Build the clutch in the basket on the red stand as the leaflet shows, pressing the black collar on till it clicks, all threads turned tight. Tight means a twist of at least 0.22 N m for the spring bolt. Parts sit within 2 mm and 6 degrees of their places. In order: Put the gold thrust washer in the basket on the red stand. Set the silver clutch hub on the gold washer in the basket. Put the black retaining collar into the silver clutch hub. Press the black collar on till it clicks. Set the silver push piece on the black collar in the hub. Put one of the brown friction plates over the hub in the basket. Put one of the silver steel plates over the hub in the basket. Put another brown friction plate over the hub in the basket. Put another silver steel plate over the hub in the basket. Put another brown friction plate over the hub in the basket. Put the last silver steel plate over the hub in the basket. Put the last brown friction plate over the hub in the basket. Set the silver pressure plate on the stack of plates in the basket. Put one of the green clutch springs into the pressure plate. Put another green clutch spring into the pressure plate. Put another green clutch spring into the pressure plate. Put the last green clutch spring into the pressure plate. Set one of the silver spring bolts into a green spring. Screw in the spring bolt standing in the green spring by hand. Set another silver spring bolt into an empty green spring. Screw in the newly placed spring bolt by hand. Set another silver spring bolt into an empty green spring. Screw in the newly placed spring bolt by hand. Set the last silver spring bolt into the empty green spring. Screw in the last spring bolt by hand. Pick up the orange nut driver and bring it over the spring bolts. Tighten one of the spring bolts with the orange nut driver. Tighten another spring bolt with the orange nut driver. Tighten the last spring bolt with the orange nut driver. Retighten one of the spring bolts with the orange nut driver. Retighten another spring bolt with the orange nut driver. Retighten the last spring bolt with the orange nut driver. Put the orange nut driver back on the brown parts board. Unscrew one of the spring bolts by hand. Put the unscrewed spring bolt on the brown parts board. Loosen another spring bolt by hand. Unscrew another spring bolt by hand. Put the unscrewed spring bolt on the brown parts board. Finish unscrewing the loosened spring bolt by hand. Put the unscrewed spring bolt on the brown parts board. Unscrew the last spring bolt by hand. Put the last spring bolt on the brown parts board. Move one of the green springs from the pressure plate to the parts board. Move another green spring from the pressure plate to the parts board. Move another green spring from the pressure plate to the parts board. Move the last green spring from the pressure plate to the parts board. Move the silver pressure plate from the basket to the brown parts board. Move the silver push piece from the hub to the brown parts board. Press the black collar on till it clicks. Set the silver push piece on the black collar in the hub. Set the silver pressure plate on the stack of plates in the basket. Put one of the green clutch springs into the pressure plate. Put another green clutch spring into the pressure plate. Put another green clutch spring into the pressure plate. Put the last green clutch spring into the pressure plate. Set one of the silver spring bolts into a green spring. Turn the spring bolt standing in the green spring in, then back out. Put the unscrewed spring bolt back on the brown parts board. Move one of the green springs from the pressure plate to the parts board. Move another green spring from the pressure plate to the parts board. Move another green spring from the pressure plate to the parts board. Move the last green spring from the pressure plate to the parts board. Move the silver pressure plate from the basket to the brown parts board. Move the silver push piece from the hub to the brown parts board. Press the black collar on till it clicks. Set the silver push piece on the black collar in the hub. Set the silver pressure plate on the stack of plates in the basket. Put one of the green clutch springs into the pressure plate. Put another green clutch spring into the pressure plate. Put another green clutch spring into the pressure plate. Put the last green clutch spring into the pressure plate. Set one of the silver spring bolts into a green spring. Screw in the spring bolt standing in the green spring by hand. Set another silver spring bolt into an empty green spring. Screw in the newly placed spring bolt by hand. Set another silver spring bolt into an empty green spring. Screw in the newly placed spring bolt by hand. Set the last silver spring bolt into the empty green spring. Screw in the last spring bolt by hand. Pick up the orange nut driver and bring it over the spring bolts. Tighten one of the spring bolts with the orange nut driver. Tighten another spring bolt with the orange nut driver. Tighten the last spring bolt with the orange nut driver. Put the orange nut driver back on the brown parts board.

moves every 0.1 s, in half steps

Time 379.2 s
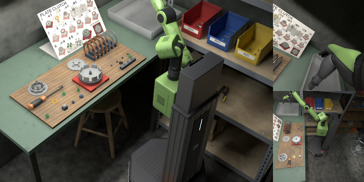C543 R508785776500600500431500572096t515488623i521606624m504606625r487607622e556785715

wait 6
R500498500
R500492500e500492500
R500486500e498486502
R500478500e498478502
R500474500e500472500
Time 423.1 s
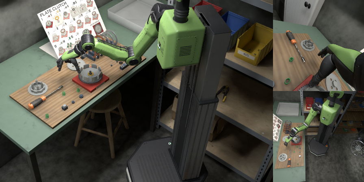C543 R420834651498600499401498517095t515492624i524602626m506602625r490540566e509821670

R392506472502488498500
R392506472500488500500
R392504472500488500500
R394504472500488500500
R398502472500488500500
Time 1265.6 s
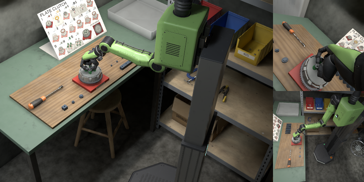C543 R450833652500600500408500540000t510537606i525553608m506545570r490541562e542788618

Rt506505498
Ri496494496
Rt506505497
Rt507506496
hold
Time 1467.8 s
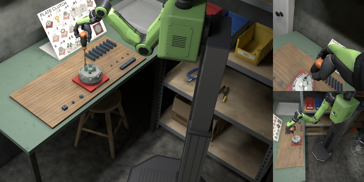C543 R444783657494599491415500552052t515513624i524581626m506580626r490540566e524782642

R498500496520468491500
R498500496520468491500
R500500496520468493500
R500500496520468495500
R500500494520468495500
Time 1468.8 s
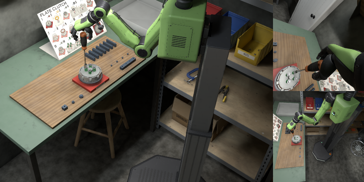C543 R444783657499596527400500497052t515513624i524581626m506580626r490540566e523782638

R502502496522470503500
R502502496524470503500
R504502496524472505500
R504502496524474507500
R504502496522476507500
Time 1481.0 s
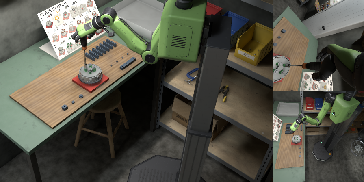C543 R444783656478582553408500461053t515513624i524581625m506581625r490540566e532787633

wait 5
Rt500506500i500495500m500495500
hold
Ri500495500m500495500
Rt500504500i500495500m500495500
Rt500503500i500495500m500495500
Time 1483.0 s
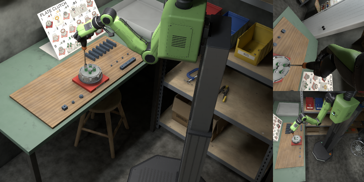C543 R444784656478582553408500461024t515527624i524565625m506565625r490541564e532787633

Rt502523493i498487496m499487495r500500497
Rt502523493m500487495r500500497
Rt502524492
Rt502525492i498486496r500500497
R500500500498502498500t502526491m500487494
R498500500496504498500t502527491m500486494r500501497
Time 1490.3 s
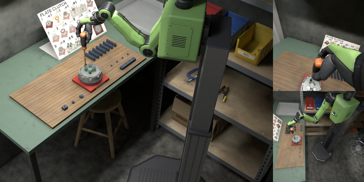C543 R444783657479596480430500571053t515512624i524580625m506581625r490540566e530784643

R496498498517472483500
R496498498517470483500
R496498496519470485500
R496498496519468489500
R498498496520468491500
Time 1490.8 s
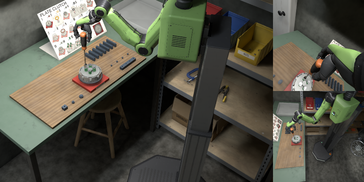C543 R444783657495600493413500549053t515512624i524580625m506581625r490540566e524782642

R500500496518468491500
R500500496518468491500
R498500496520468493500
R498500496520468493500
R500500496520468495500
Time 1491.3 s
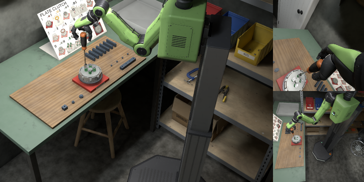C543 R444783657503599510403500523053t515512624i524580625m506581625r490540566e522781640

R500500494520468497500
R502500494520468497500
R502500494520468499500
R502502496522470501500
R502502496522470501500
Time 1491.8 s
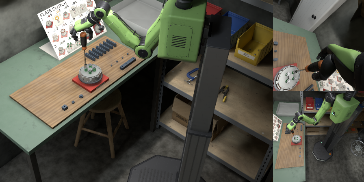C543 R444783656498596529400500495053t515512624i524580625m506581625r490540566e523782638

R502502496522470503500
R502500496524470503500
R504502496524470505500
R504502496524474507500
R504502496522476507500
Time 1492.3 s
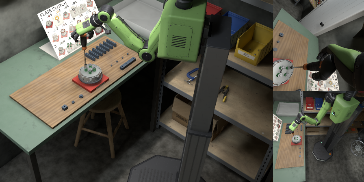C543 R444783656485587547405500470053t515512624i524580625m506581625r490540566e528785634

R502502498518480507500
R502502498514486505500
R502502498508492504500
hold
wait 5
Rt500506500i500495500m500496500
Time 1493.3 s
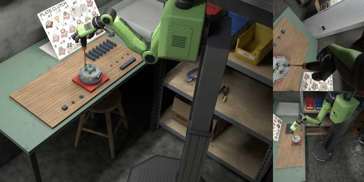C543 R444783656478582552408500461053t515512624i524580625m506581625r490540566e532787633

hold
Rm500496500
Rt500504500i500496500m500496500
Rt500503500i500496500m500496500
Rt500503500i500496500m500496500
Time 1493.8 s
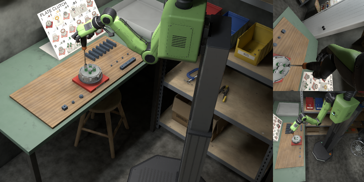C543 R444783656478582552408500461039t515520624i523573625m506574625r490540566e532787633

Rt500503500i500496500m500496500
Rt500504500i500496500m500496500
Ri500496500m500496500
Rt500504500i500496500m500496500
Rt500499500i500501500m500496500
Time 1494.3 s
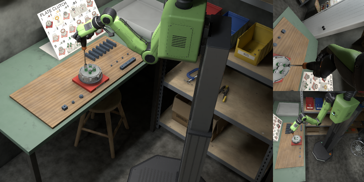C543 R444783656478582552408500461030t515523624i524568625m506568625r490540566e532787633

Rm500496500
Rm500496501
Rt500502500m500501500
Rt501512498i500495499m500497499r500500499
Rt501518496i499492498m500495497r500500497
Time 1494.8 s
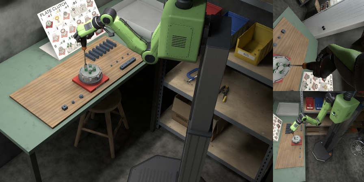C543 R444783656478582552408500461029t516523624i524569625m506566625r490540566e532787633

Rt501515496m500493497
Rt501517496i499491498m499491496r500500497
Rt501519495i499489498m499490496r500500497
Rt501521494m499489496
Rt502524493i498487497m500488496r500500497
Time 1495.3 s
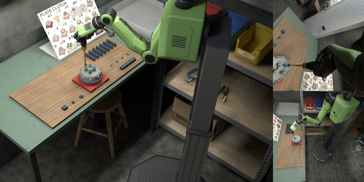C543 R444783656478582552408500461026t515525624i524568625m506565625r490540560e532787633

R498500500498502500500t502525492i498486496m500487495r500501497
R498500502496504498500t502526492
R498498502490510497500r500501498
R498498502486514495500t503527491r500501498
R496498502482518493500t503528491i498486496
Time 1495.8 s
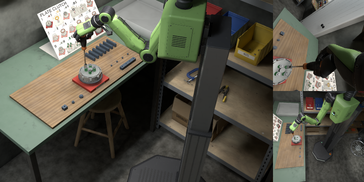C543 R444783656484587547405499468025t515525624i524567625m506564625r490542557e530786634

R496498504480522493500t503529490m499486494r500501499
R498498504480522495500i498485496r500501499
R498498502482522495500t504530489i498485495
R498498502482522497500i498484495
R498498502480524497500t504531489m500486494
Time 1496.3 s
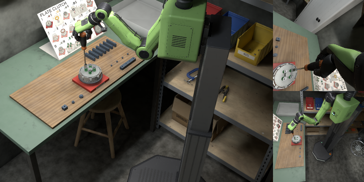C543 R444783657496594534401500488025t515526624i523567625m505564624r490543555e525783636

R498498500484522499500t504531488
R498498500488514499500t504532488i498483494
R500498498492510500500
R500498498494508500500
R500498498494508500500
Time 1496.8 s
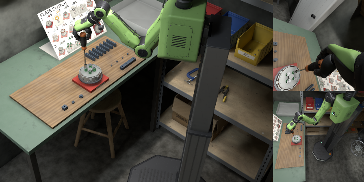C543 R444783657500597526400500500024t514526624i523567625m506564624r490543555e523782638

R498498498494508500500
R498500498494508500500
R500500498494508500500
R500498498494510500500
R500498498494510500500
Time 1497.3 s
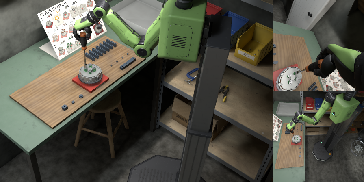C543 R444783657502598521400500507024t514526624i523567625m506563624r490543555e523782639

R498500498494508500500
R498498496494508500500
R498498496490512501500t505533487
R498498498486520503500
R500498500484524503500
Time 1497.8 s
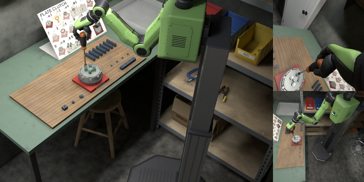C543 R444783657503599512402500519024t514526624i523567625m506563624r490543555e522781640

R500498500484524505500
R500500500486522505500
R500500498490516503500
R500500496492510502500
R500500496494508502500
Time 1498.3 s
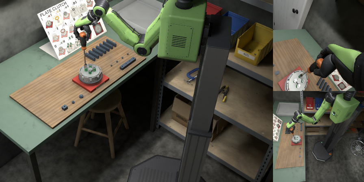C543 R444783657501600503406500534024t514526624i523567625m506563624r490543555e522781641

R500500498494508502500
R500500498494508502500
R500500498492512502500
R500500498488518505500
R500500498484524507500
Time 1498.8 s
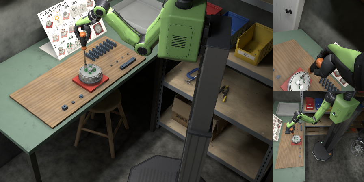C543 R444783657498600496410500544024t514526624i523567625m506563624r490543555e523781642

R500500498484526509500t506532488i498482494m500487496
R500500498486522509500
R500500498490514507500
R500500496492510504500
R500500496494508504500
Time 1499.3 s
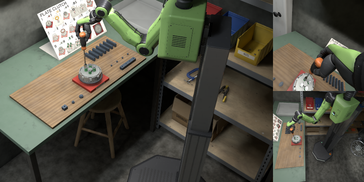C543 R444783657491599488418500558024t515526624i524567625m506563624r490543555e525782643

R500500496494508504500
R500500498494508504500
R500500498494508504500
R498500498494508504500
R498500496494508504500
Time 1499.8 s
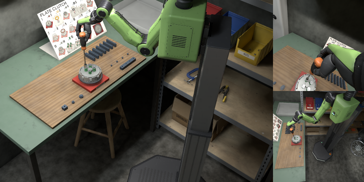C543 R444783658487598485422500563024t515526624i524567625m506563624r490543555e527783643

R500500496494508504500
R500500496494508504500
R500500496494508504500
R500500498492512506500
R502500498489518511500
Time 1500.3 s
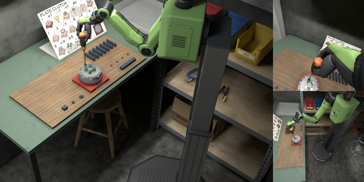C543 R444783658481596481428500570024t515526624i524567625m506563624r490543555e528783643

R502500496489518511500
R502500496490512509500
R500500496492508506500
R500500496494508506500
R500500496494506506500
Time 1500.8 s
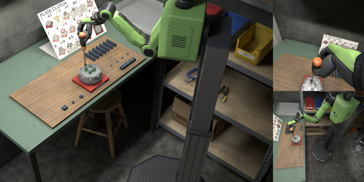C543 R445783658473594477436500577024t515526624i524567625m506563624r490543555e531784644

R500500496494506506500
R500500496494506506500
hold
R498500496496504504500
R498500496
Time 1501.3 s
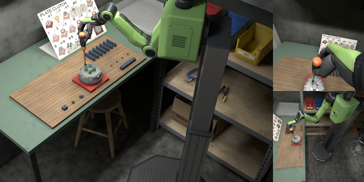C543 R444783658468592476439500579024t515526624i524567625m506563624r490543555e533785644

R500500496496502502500
R500500496496502502500
hold
R498500496498502502500
hold
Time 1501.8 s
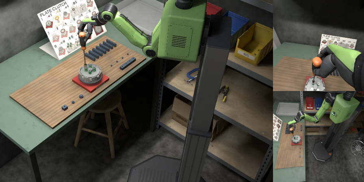C543 R445783658467591475440500580024t515526624i524567625m506563624r490543555e534785644

hold
hold
Ri497481493m500488496
hold
R500500494
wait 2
R498500494
hold
Rt504525492i497485495m500491497
Rt501509498i499495499m500497499
Rt500499500i500501500m500501500
Rt500498500i500502500m500502500
Rt500497500i500503500m500504500
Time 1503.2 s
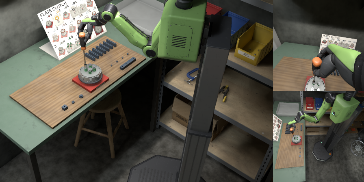C543 R444783657467591475440500580028t515524624i524569626m506564624r490543555e534785643

Rt500496500i500504500m500505500
R500500498500500500500t501490500i500511500m500513501r500498505
Rt500490500m500513501r500499505
Rt500493500r500499505
Rr500499506
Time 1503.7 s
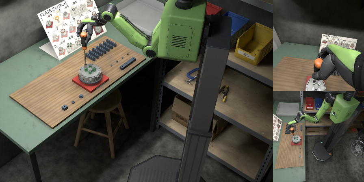C543 R444783657467591475440500580051t515513624i524580626m506579625r490542560e534785643

hold
Rr500499504
Rt500501500
R500500500502496498500
R498500498506492494500
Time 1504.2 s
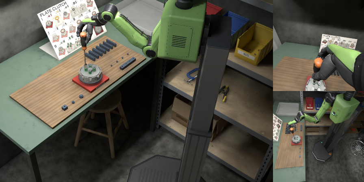C543 R444783657467591475439500580052t515513624i524581626m506580625r490540566e534785643

R496498498509486489500
R496498498513480485500
R496498498515476483500
R496498498517472483500
R496498498519470483500
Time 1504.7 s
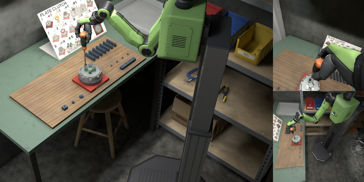C543 R444783657483597482426500567052t515513624i524581626m506580625r490540566e528783643

R496498496519470485500
R498500496517470487500
R498498496517468489500
R498498496520468491500
R498500496520468491500
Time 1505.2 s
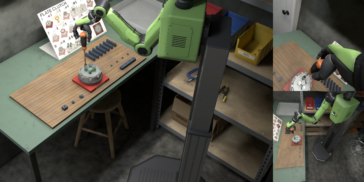C543 R444783657498600496410500544052t515513624i524581626m506580625r490540566e523781641

R498500496520468493500
R498500496520468493500
R500500494520468495500
R500500494520468495500
R502500494520470497500
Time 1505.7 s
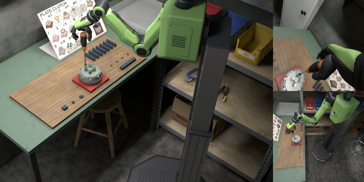C543 R444783656502599514401500517052t515513624i524581626m506580625r490540566e522781639

R500500496520470499500
R502502496522470499500
R502502496522468501500
R502502496522470501500
R502500494522470503500
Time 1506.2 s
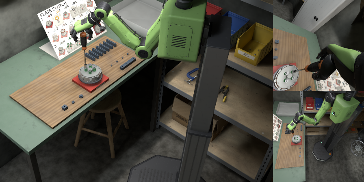C543 R444783656496595532401500489052t515513624i524581626m506580625r490540566e524783637

R504500494524470505500
R504502496524472507500
R504504498524474507500
R504502498522478507500
R502502498516484505500
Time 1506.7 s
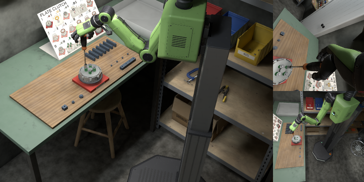C543 R444783656482585549406500466052t515513624i524581626m506580625r490540566e530786633

R502502498510490503500
R500500498
R500500498502498502500
hold
hold
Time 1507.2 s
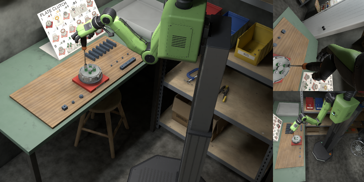C543 R444783656478582552408500461052t515513624i524581626m506580625r490540566e532787632

hold
hold
hold
R500500502
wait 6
Rt500505500i500495500m500495500
hold
Rt500505500i500494500m500495500
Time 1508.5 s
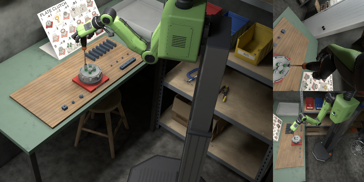C543 R444783656478582552408500461044t515517624i524577626m506576625r490540566e532787633

Rt500504500i500494500m500495500
Rt500504500i500494500m500495500
Rt500504500i500494500m500495500
Rt500504500i500494500m500495500
Rt500504500i500494500m500495500
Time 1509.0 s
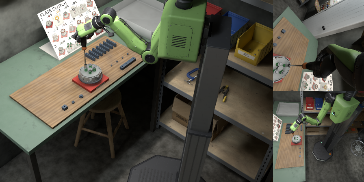C543 R444783656478582552408500461031t515522625i524568626m506568625r490540566e532787633

Rt500501500m500495500
Rt500500499i499499499m500495500
Rm500495500
Rt501508499i499495499m500498499
Rt502522495i499488497m500493496r500501498
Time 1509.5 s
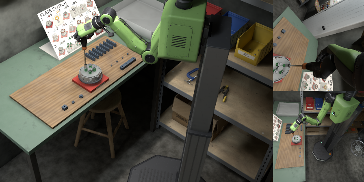C543 R444783656478582552408500461028t515522624i524566625m506564626r490540566e532787633

Rt502528492i499486496m499490495r500500497
Rt502526493i498486496r500500497
Ri498485496r500500497
Rt502526492m500489495r500500497
Rt502527492i498484495r500500497
Rr500500497
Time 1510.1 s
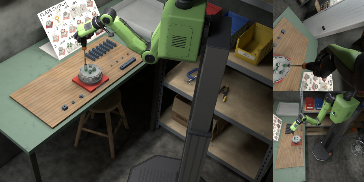C543 R444783656478582552408500461026t515524624i525565626m506564625r490540560e532787632

Rt503529490i497483494m499488494r500501497
Rt504533488i497482493m499486494
R502500502r500501498
Rt504534488i497481493r500501498
hold
R500500502
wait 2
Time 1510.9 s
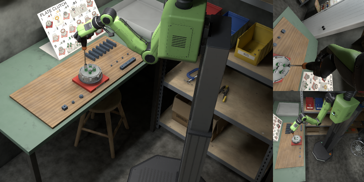C543 R444783656478582552408500461025t515524624i525565625m506563625r490542556e532787633

R500500502498504498500
R498500502494506496500
R498498502488512495500
R498498502484518493500
R496498504480520493500
